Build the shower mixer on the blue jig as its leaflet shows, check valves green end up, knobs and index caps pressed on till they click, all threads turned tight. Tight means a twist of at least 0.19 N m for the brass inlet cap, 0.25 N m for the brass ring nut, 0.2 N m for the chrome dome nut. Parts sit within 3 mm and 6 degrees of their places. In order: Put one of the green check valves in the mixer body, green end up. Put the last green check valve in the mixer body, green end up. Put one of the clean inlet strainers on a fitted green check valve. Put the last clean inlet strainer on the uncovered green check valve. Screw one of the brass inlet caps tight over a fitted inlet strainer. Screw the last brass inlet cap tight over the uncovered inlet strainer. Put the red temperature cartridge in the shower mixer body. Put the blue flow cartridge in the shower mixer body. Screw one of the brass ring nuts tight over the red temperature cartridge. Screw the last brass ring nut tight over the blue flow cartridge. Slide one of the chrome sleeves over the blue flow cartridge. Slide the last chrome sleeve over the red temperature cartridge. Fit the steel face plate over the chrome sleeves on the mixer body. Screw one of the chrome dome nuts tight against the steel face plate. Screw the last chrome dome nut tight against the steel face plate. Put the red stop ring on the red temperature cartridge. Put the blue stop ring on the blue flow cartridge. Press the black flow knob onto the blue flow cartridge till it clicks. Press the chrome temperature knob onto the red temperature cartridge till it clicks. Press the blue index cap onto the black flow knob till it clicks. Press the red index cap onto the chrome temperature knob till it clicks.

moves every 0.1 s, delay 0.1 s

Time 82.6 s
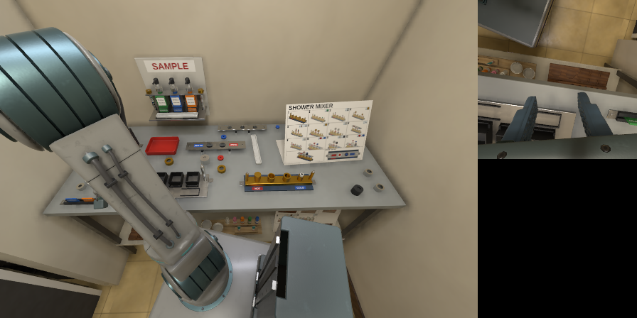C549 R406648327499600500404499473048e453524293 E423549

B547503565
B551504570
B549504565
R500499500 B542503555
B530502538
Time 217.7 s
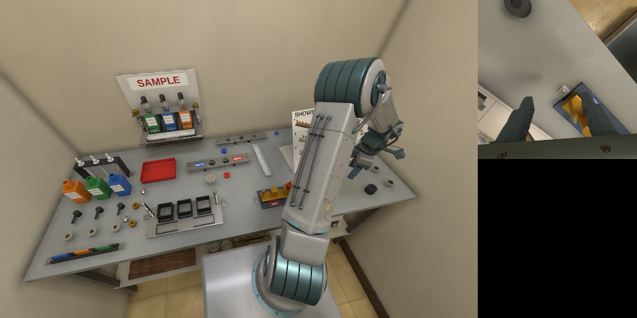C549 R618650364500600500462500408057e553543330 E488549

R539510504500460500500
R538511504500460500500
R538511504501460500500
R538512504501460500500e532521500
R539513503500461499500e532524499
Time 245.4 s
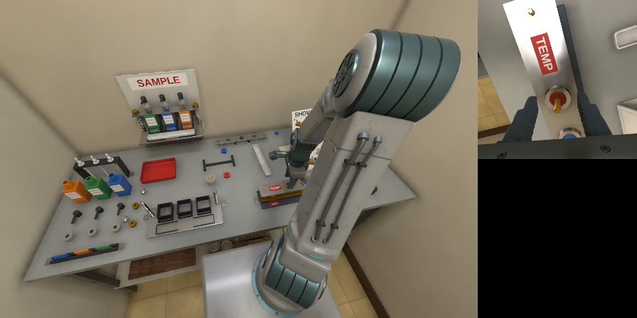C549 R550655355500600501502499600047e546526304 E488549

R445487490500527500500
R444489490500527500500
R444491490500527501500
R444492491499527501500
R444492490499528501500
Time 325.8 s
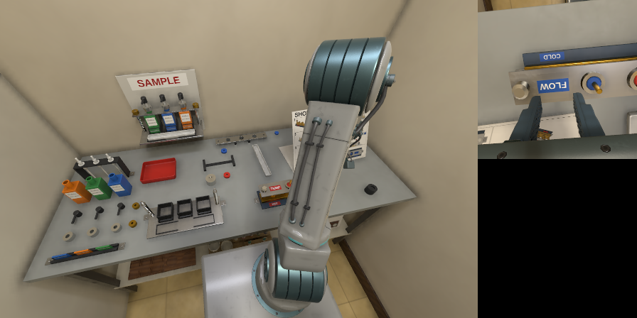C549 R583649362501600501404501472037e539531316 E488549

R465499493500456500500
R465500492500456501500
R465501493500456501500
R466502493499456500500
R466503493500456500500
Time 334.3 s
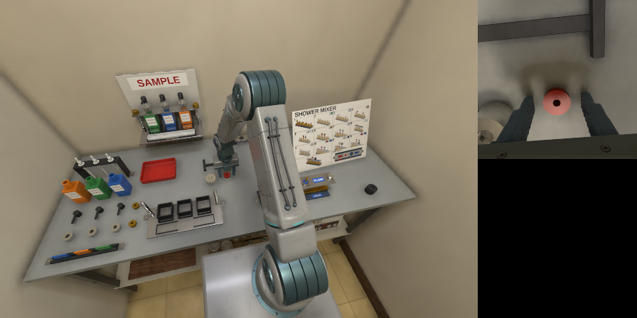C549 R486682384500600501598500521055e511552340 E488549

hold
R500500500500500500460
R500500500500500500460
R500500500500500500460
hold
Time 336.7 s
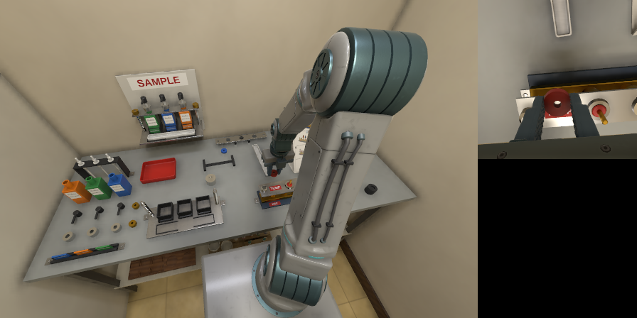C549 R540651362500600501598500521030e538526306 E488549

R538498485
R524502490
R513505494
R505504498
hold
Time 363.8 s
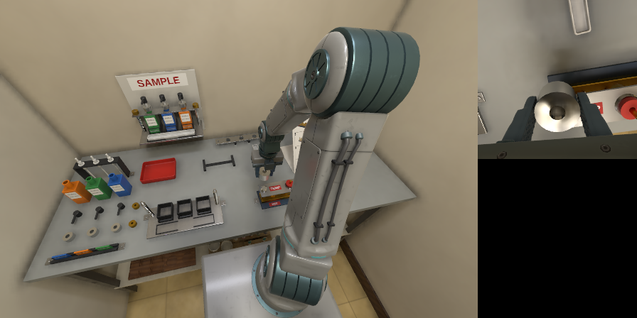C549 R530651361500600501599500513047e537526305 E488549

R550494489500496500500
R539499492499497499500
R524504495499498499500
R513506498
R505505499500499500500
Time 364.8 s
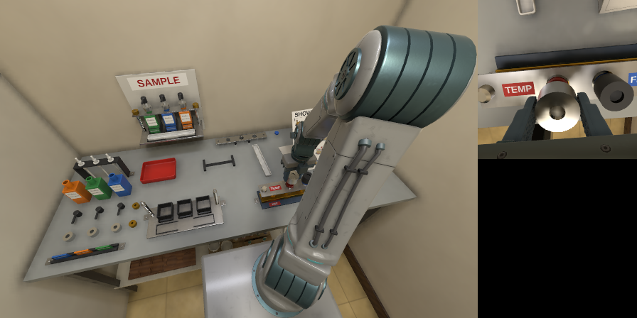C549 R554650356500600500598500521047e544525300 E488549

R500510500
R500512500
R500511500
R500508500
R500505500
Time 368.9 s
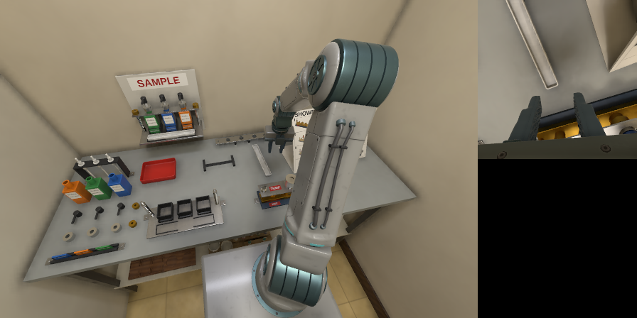C549 R540646392501600506600499495038e542533320 E488549

R499514547513512498500
R501514546514511497500
R505515545515511497500
R507516544515510496500
R510517544514509495500
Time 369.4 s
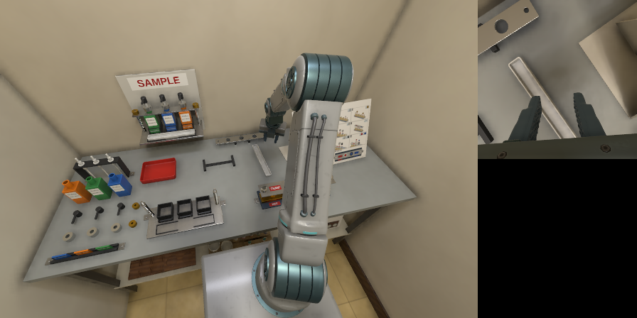C549 R540653416508596527596500473038e536542332 E488549

R512517544514508495500
R516519543514506495500
R518520542513504495500
R520523542510502495500
R522525542507500496500
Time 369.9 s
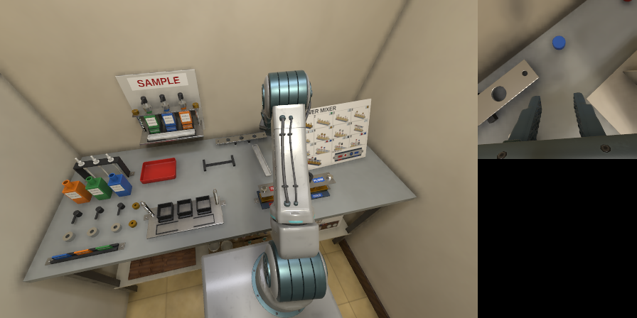C549 R546663439519586546592500461038e526555346 E488549

R522524538505500498500
R520521532
R514515522
R509510514
R505504506
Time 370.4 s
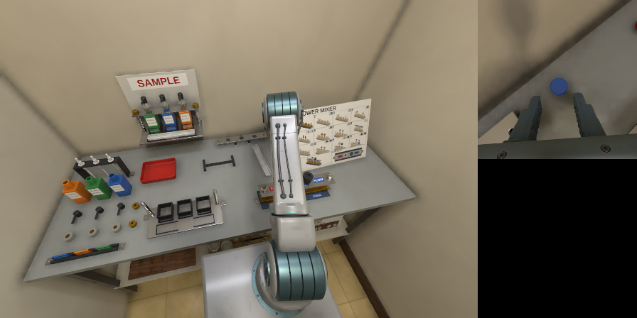C549 R555674457523582552592500460038e530574357 E488549

R502501502
hold
hold
R501504503
R503508506
R504510508
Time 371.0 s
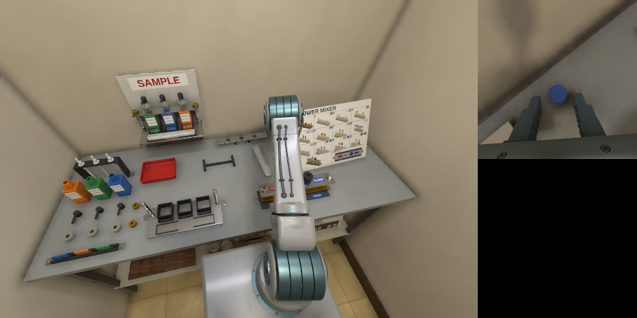C549 R557676459523582553592500460038e531576358 E488549

R505508509
R504506507
R503504506
R501502503
hold
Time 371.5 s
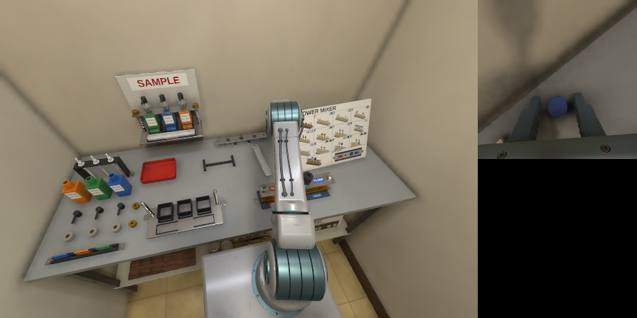C549 R559680463523582552592500460038e533582361 E488549

hold
R500500500500500500462
hold
hold
hold
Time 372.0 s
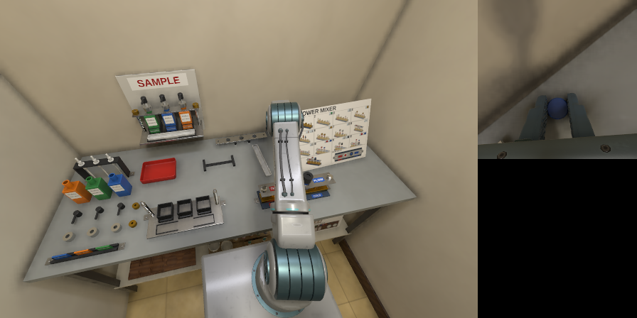C549 R559680463523582552592500460024e534583361 E488549

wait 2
R498495497
R496489493
R490480484
R484475474
R481471464499502500500
R481471458499505500500
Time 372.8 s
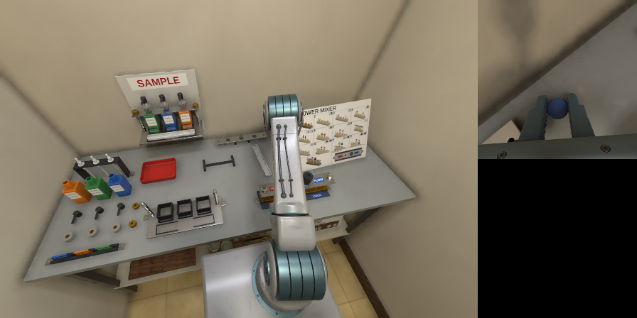C549 R555673457522582553592500461024e529573356 E488549

R484473454499509500500
R487474452500512500500
R491475452500515500500
R495476451499517500500
R498478450499518500500
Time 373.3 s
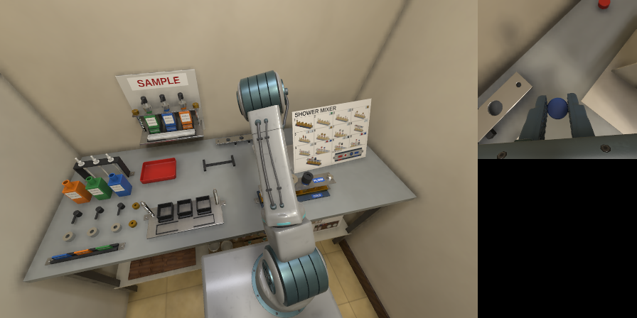C549 R547659433530582549584501446024e511553341 E488549

R502479450499519499500e470481468
R505479450499521499500e474484469
R508480450499522499500e478486470
R511482450500523500500
R515484450500523500500
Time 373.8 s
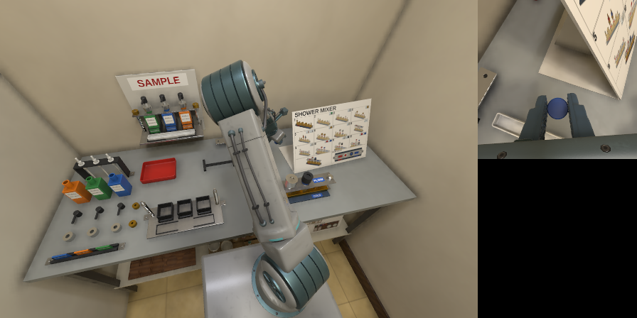C549 R548648407544583535561501421024e497543324 E488549

R518485451499523500500
R520486451499523499500
R523489452499523499500
R526492452500522499500
R530495454500519500500
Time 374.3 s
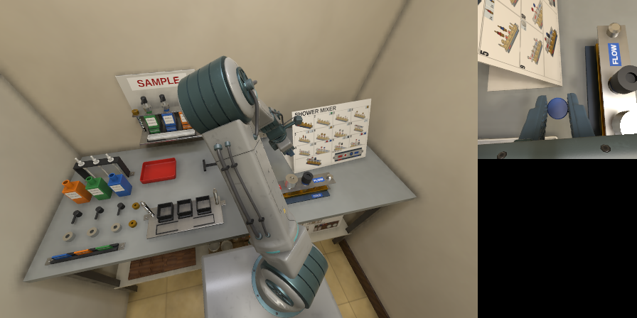C549 R557641382554583514525501403024e493538313 E488549

R531499456499515500500
R528506464499509500500
R522512474
R514514485
R507513493
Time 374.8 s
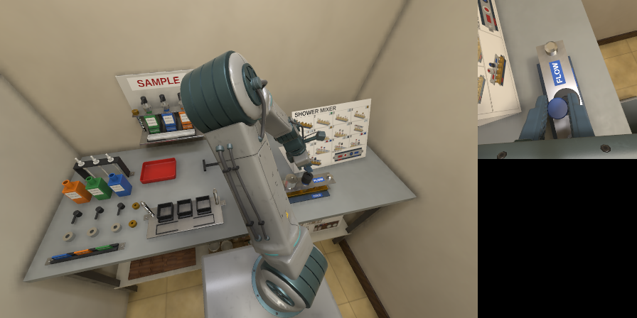C549 R571643361556583502503500400024e495535311 E488549

R502508498
hold
hold
R500500500
R500501500
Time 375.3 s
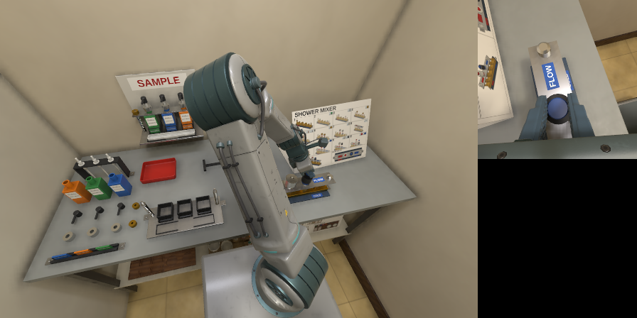C549 R573646360556583502503500400024e495537313 E488549

R501504500
R501506500
R501508500
R500507500
R500504500
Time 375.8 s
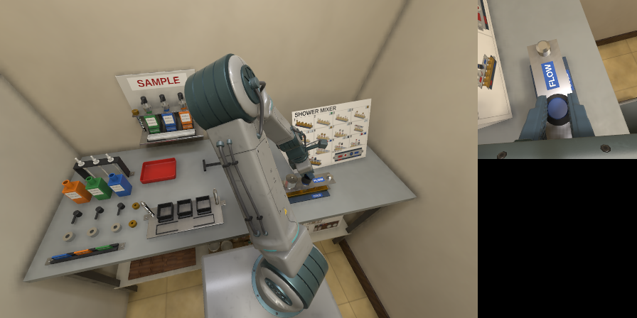C549 R573648359556583502503500400024e495538315 E488549

hold
hold
R500501500500500500510
hold
hold
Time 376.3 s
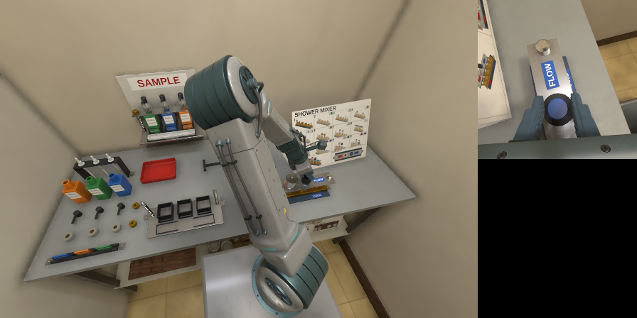C549 R573649360556583502503500400033e495539316 E488549

hold
R499501500500500504500
R497500500499500510500
R497499500499500515500
R498499500500500517500
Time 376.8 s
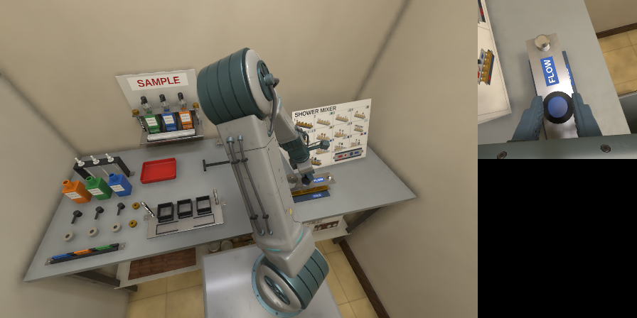C549 R573649360549587502503500400034e500536315 E488549

R500500500500500517500
R500501500499500517500
R500501500499500517500
R499500500500500517500
R498501500500500517500
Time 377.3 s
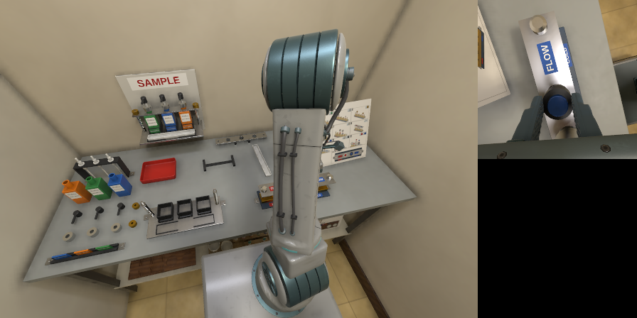C549 R572649359521598501503500400034e522528311 E488549

R497501500500500517500
R497501501500500513500
R498500500500500507500
hold
R500500500
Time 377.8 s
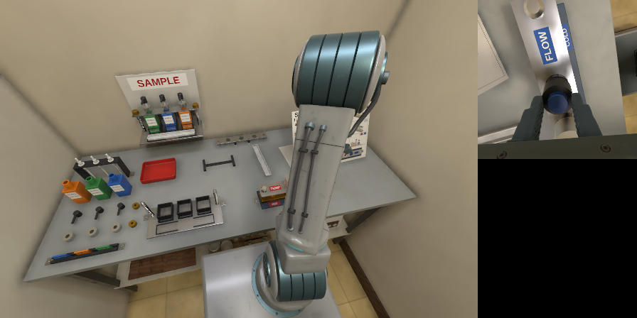C549 R571650359500600500504500400034e533528311 E488549

hold
R501500500500500500467
R500500500
hold
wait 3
R500503500
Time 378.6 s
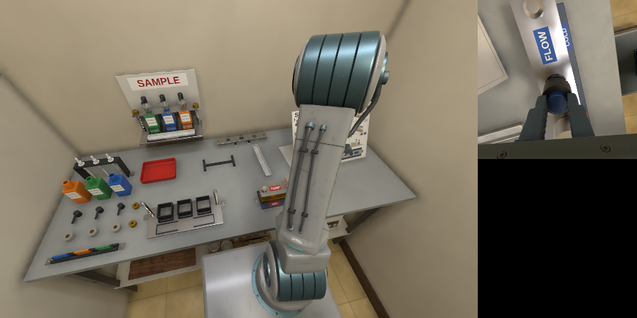C549 R571649360500600500504500400024e533528311 E488549

R500505500
R500507500
R500508500
R500509500
R500510500
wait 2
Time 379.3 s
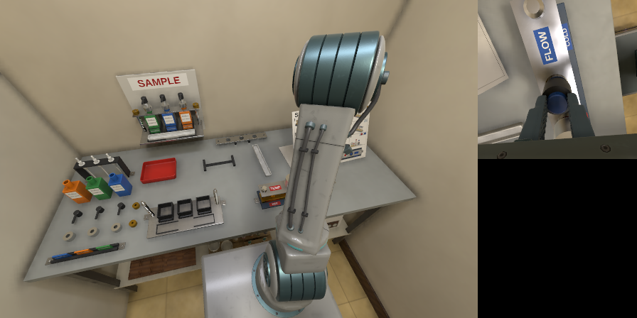C549 R572650360500600501504501400024e534528312 E488549

R500506500
R500503500
R500501500
R500499500
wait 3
R500498500
hold
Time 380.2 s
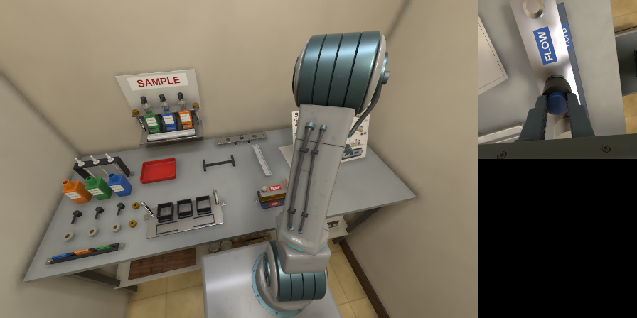C549 R571650359500600501504501400024e533528311 E488549

hold
R500497500500501500513
hold
hold
R500501500
hold
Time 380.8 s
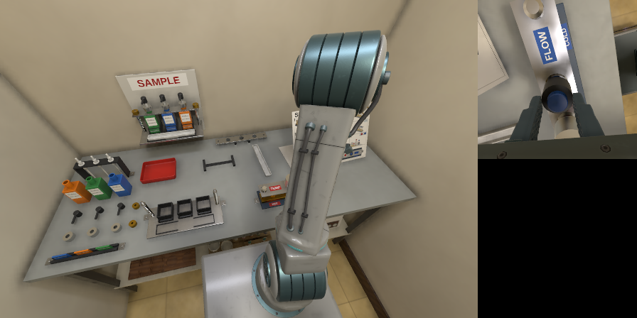C549 R571649360500600501503501400037e533528311 E488549

hold
R500500500
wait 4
R500501500
hold
hold
hold
R499494500500498500500
R498489500500494500500
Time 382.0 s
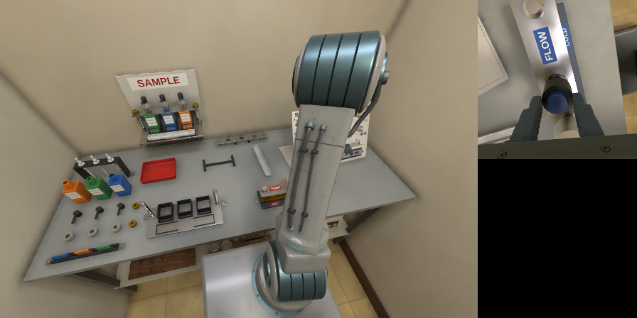C549 R571649360500600501503501400037e533528311 E488549

R495487500500482500500
R491488500500469500500
R487490501500458500500
R486492501500451500500
R485494503499448501500
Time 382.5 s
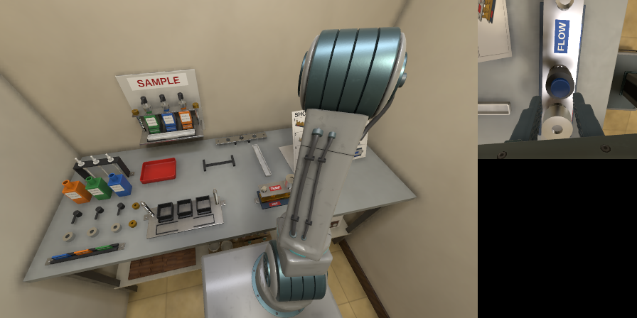C549 R568644360500600501543501410037e534525305 E488549

R485495504499448501500
R485496505499448500500
R485497505500447500500
R485498506500447500500
R486499507499448500503
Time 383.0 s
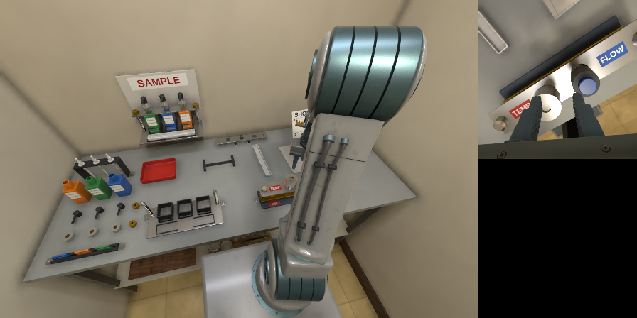C549 R560641362500600499598500482037e535524302 E488549

R486500508499448500500
R486500509499448500500
R487500509500448500500
R487501510500448500500
R487502511500448500500
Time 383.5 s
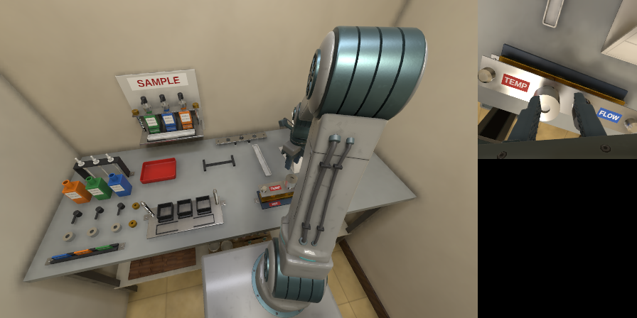C549 R553641366502600499572500569040e535525303 E488549

R486502513500448499500
R486503514500448499500
R486504515500449499500
R487504517500449499500
R488505519501450499500
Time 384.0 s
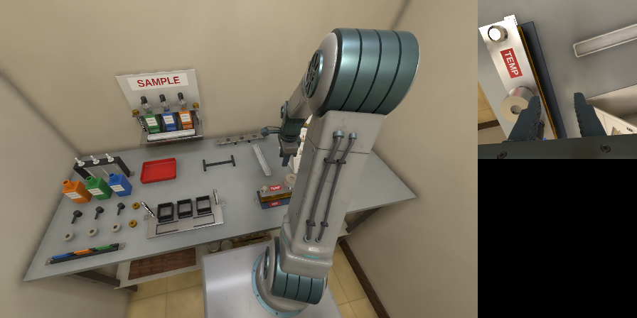C549 R546642373504600501487500599040e536526306 E488549

R488506521501451499500
R488507523502451498500
R488509527504453497500
R488511531505456497500
R489513539508463498500
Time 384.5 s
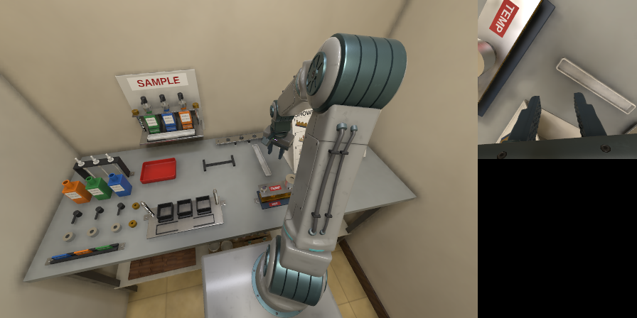C549 R539646384505600507414500552040e540530314 E488549

R491515545510472498500
R496517549512486497500e498518527
R500518552514499497500e489519529
R505519552515508498500e482519529
R511518551515512497500
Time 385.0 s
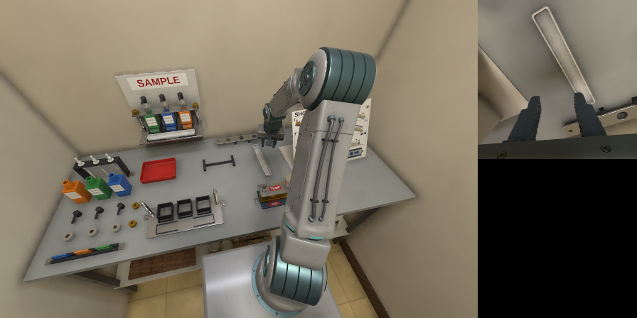C549 R536654408504596526401501514040e541539328 E488549

R517517548515516496500
R520516546515518496500
R524515544515519495500
R529514543514520494500
R532512540514521492500
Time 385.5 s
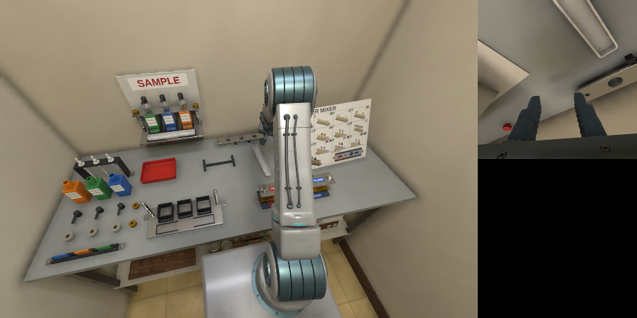C549 R544663433520587546408500540040e525552343 E488549

R535511537513521491500
R536510534513520490500
R539509532514519489500
R539507528515516487500
R539505526514514486500
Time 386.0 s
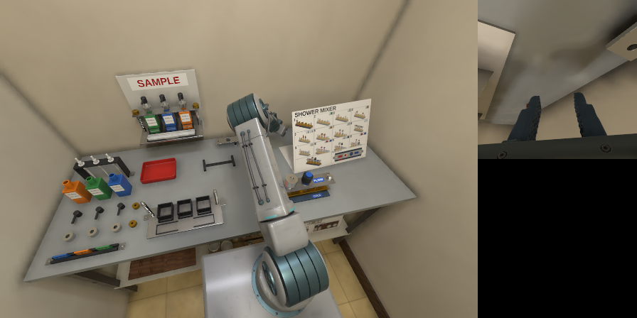C549 R562670451549570551427501569040e505578355 E488549

R542505524513513486500
R545506523512511487500
R546509520508506491500e520556512
R543509516505503495500e531537511
R534507511
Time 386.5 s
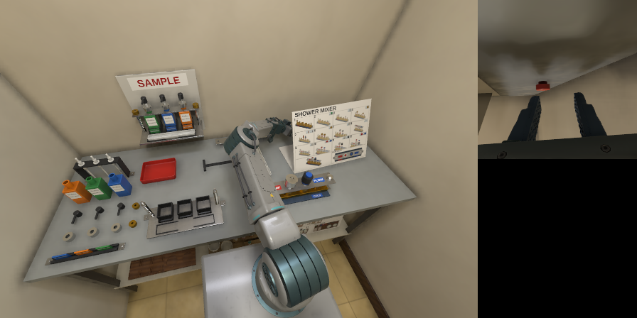C549 R584675463572547551442501581040e504611362 E488549

R522505506
R510501503
hold
hold
hold
